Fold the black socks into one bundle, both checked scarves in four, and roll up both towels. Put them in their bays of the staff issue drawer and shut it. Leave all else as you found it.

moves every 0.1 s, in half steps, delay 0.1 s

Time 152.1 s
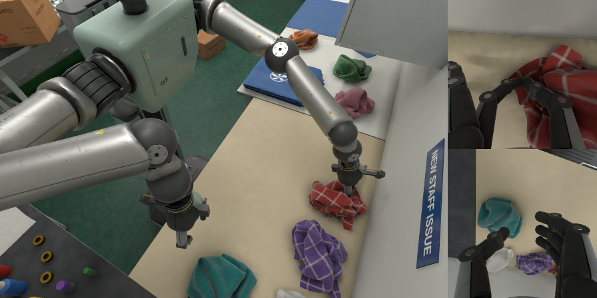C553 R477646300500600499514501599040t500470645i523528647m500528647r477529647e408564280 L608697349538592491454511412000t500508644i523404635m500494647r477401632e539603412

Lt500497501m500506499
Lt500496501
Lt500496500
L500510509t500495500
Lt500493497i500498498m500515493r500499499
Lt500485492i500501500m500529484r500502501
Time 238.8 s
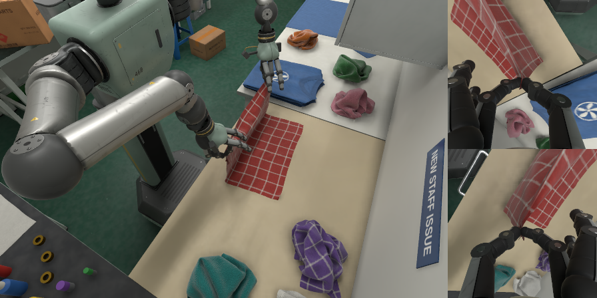C553 R496659363529595509591469527000t500489644i523578645m500504644r477578645e433573298 L537650441509595471472531591000t500506642i523422645m500494645r477422645e517584534

R516516496497502508500 L509524500508498503500e516482474
R521514493498502505500 L513520495505496502500e514484479
R526512489499504503500 L520518492504496500500e516488478
R529512487500506504500 L524518490504496500500e518490470
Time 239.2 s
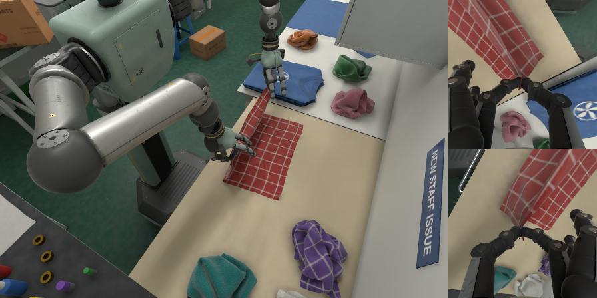C553 R500663362523597507593476527000t500489644i523578645m500504644r477578645e439574301 L540656441507597476470525592000t500506642i523422645m500494645r477422645e521581529

R534514482498504505500 L529516487505494502500
R536512483497504504500 L533516485
R536512483499506503500 L533516485504496500500
R536512483500506504500 L533516485504494500500
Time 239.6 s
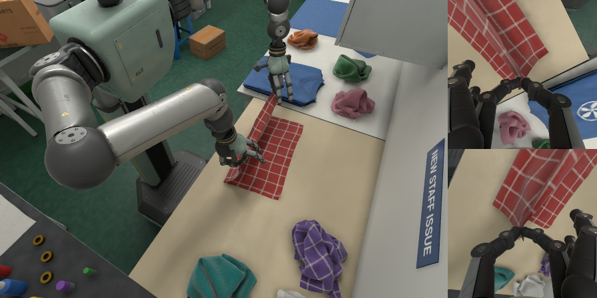C553 R508666359520598505595479524000t500489644i523578645m500504644r477578645e444576304 L547660438507598480467521592000t500506642i523422645m500494645r477422645e524580523

R532512483498504505500 L531516486505494502500
R530512484497504504500m500472482 L529518487
R528516485499504503500 L527522486503496501500
R525518487499504503500e524506519 L525524487504494500500
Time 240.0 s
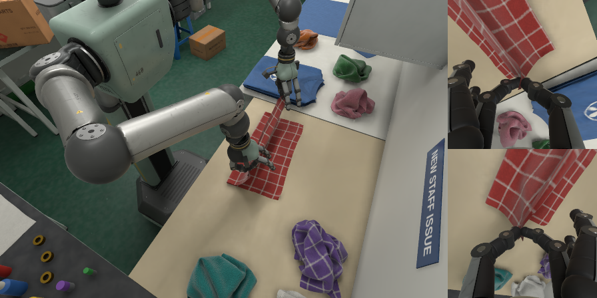C553 R516669355517599504596483520000t500489644i523578645m500504644r477578645e449577307 L554664435506598483464518592000t500506642i523422645m500494645r477422645e528580516

R523518488498504505500 L523522488504496500500
R524520490500504504500 L524524490505496502500
R522522491499506503500 L524526490504494503500
R521522489499506503500t500521489 L523528488503494501500
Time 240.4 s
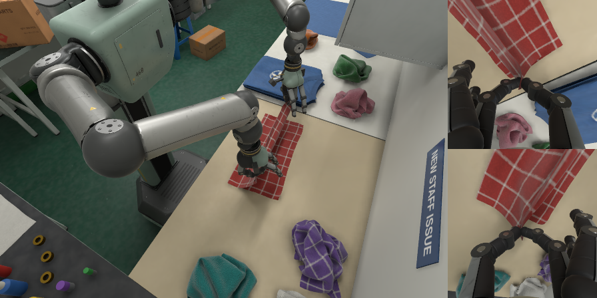C553 R521674353513599503597486518000t500489644i523578645m500504644r477578645e453579311 L560670433505599487461514591000t500506642i523422645m500494645r477422645e531582509

R519522490500504504500 L521528489504496500500
R518524491498504505500 L521528489504496500500e513504459
R516522492497504504500 L518528491505496502500
R514522493499504503500 L516526492504496503500
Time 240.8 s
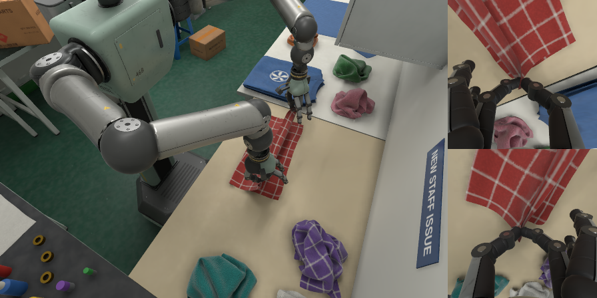C553 R526679351510599502599490514000t500490644i523578645m500503644r477578645e458582315 L565677430505599490457511590000t500506642i523422645m500494645r477422645e534584502

R514522493499504503500 L514526493503496501500
R512522493499502503500 L514526493502498499500
R511522494 L512526493502500499500
R510524493501500502500 L511526494
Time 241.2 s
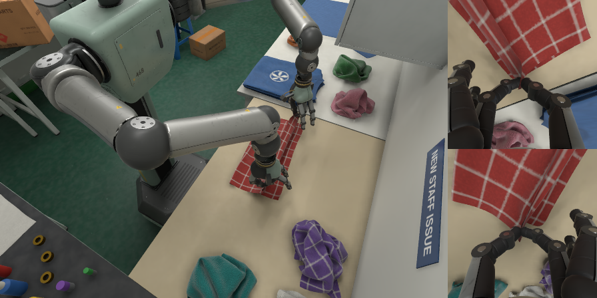C553 R530684349508600501599492512000t500490644i523578645m500503644r477578645e462586318 L569683428504600493455508589000t500506642i523422645m500494645r477422645e536586496

R511522494 L509524495503500501500
R509522495499500503500 L509526495
R506524495 L508526494503500501500
R504522495 L507524496
